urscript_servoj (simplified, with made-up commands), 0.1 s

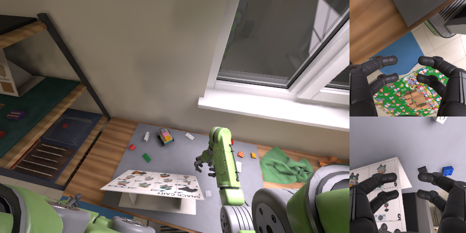R joints 4 -41 70 67 123 155 -134, 305 -180 130, -33 16 -93, -42 -91 -1, 34, tips 18 -25 131, 18 25 130, -18 24 130, -18 -25 131. L joints 75 -37 47 92 46 -127 11, 151 457 111, 0 0 -100, -76 -66 0, 34, tips 19 25 131, 18 -25 131, -18 -24 130, -18 24 130. Torso joints 822. Base. Camera 106 -3 882, 61 -3 -79, -5 -100 0
right: servoj([0.0768, -0.7188, 1.2192, 1.1629, 2.1395, 2.7072, -2.3341])
right: rq_move(186)
right: set_thumb([0.018, -0.025, 0.131])
right: set_index([0.018, 0.025, 0.130])
right: set_middle([-0.018, 0.024, 0.130])
right: set_ring([-0.018, -0.025, 0.131])
left: servoj([1.3102, -0.6471, 0.8136, 1.6129, 0.7953, -2.2237, 0.1970])
left: rq_move(187)
left: set_thumb([0.019, 0.025, 0.131])
left: set_index([0.018, -0.025, 0.131])
left: set_middle([-0.018, -0.024, 0.130])
left: set_ring([-0.018, 0.024, 0.130])
set_torso([0.822])
set_base([0.000, 0.000, 0.0000])

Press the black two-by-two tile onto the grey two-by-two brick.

right: servoj([0.0493, -0.8534, 1.2874, 1.0830, 2.2050, 2.4927, -2.4468])
right: set_thumb([0.018, -0.026, 0.130])
right: set_index([0.018, 0.026, 0.131])
left: servoj([1.3098, -0.6123, 0.7500, 1.6430, 0.7966, -2.2256, 0.1986])
left: rq_move(186)
set_torso([0.827])
